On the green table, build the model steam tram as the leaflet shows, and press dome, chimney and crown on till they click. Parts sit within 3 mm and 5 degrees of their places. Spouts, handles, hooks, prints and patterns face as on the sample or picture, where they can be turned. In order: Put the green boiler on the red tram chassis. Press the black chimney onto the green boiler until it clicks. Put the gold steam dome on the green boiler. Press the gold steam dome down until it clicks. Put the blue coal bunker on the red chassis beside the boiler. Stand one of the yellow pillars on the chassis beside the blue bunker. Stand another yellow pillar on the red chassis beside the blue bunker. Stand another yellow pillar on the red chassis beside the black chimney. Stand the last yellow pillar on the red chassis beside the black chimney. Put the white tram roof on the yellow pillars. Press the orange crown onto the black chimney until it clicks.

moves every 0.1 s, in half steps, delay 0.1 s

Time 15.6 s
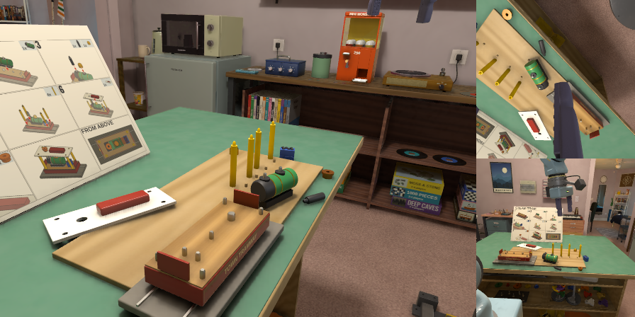C521 R565497379504599515554510416072e598412306

hold
R489500499
R472502497502500499476
R449512495502496493500
R428528492504494489500
R417542493504492486500
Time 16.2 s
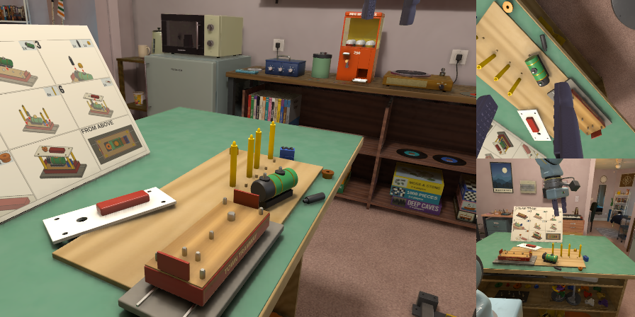C521 R555500378508598516556509418048e593412310

R412552494506490482500
R417558496508490481500
R421566495509490482500
R426574499509490482500
R434580502509490482500
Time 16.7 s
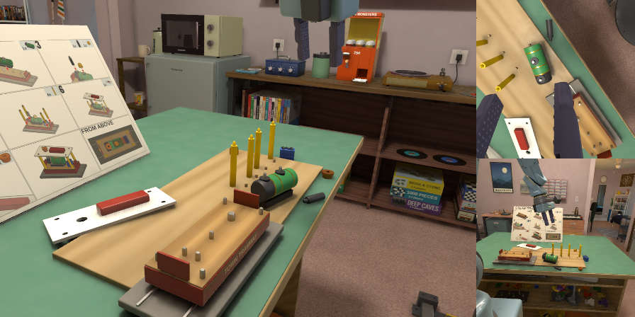C521 R533516377523594524565504424048e572419324

R445586506509490482500
R457592507510490484500
R469594510509492485500
R486592511508494488500
R497576513506496492500
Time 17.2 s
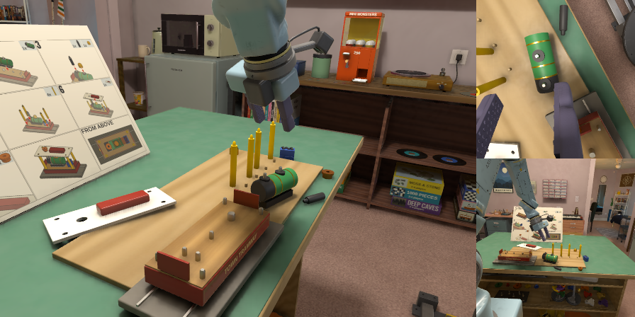C521 R523541380535587534571499429048e548433333

R502556509
R504530505
hold
hold
R500502500
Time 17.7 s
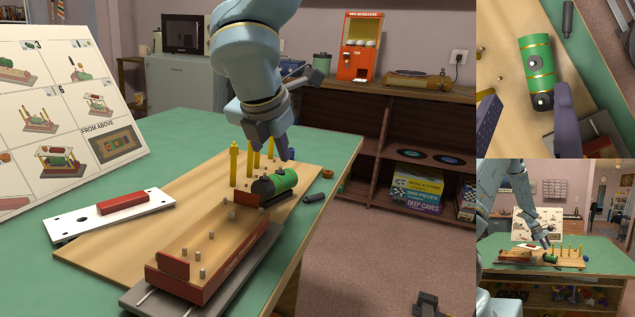C521 R523549381536586535571499430048e543438335

R503518503
R508534506499498498500
R510548510
R509554511
R508552509
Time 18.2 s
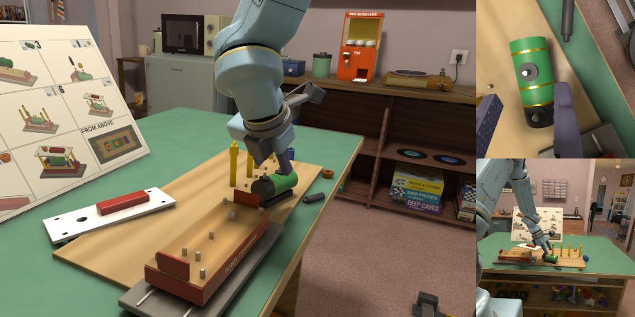C521 R525557382536586535572498431048e540442338

R505544509
R502530509
R499520508
R500510503
hold
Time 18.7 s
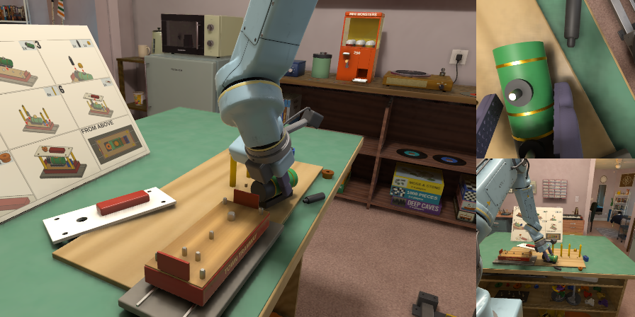C521 R526566385536586535572498431048e535449341

R500500500
R500500500500500500480
R500500500
hold
hold
